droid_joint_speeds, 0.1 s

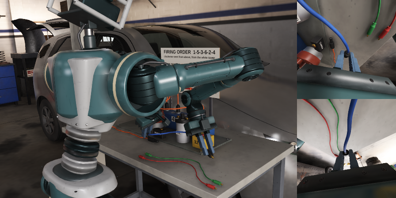R joints 100 32 -123 115 87 -89 11, 358 -214 901, -9 -45 -89, 94 -32 7, 17. L joints 95 13 -119 117 78 -94 14, 346 118 898, 19 47 -86, -98 7 -18, 16. Torso joints 421. Base. Camera -462 -821 1330, 65 73 -22, 74 -67 -5

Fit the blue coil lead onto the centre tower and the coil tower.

[0.15, 0.19, 0.45, 0.23, 0.04, 0.42, 0.28, 1.00, 0.40, 1.09, 0.06, 0.69, -0.23, 0.59, 0.36, 1.00, -0.007, 0.000, 0.000, 0.00]
